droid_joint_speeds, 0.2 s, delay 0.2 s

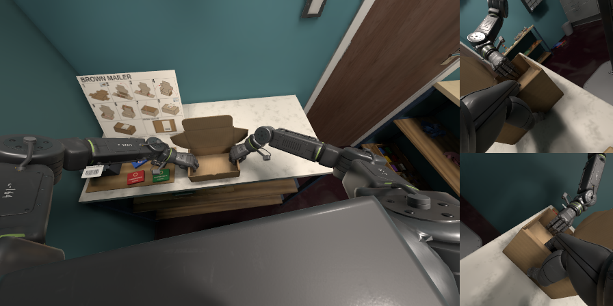R joints 37 42 -65 90 90 -52 -65, 428 -105 28, -1 9 -100, -2 100 9, 3, tips 13 29 103, 18 45 106, 4 45 105, -11 44 102, -23 44 91. L joints 77 33 -128 80 -25 32 75, 439 106 14, -2 -9 -100, 17 98 -9, 3, tips 14 -34 103, 19 -50 105, 3 -49 104, -11 -48 102, -23 -47 91. Torso joints 815. Base. Camera 118 -14 668, 50 -10 -86, -19 -98 0

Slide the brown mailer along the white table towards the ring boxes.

[0.02, 0.03, 0.01, 0.07, -0.01, -0.02, 0.07, 0.94, -0.005, -0.051, 0.015, 0.006, 0.035, 0.010, 0.000, 0.020, 0.005, 0.000, 0.010, 0.005, -0.002, 0.011, 0.002, 0.00, 0.00, 0.00, 0.00, 0.00, 0.00, 0.00, 1.00, 0.000, 0.000, 0.000, 0.000, 0.000, 0.000, 0.000, 0.000, 0.000, 0.000, 0.000, 0.000, 0.000, 0.000, 0.000, 0.000, 0.000, 0.000, 0.00]
